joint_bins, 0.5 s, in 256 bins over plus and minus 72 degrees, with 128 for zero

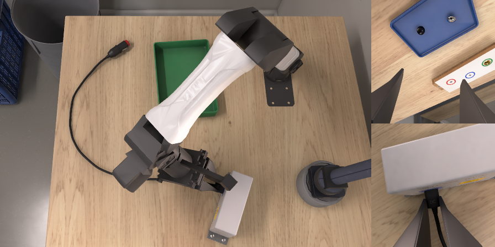R joints 40 35 86 75 61 59, 245 3 56, -49 22 -84, 40 91 0, 17. L joints 5 -9 116 53 89 -40, 344 299 109, 33 -5 -94, 68 70 21, 75. Camera 355 144 848, -6 -34 -94, -100 4 5

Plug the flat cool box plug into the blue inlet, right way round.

129 127 129 127 128 129 23 128 128 128 128 128 128 255
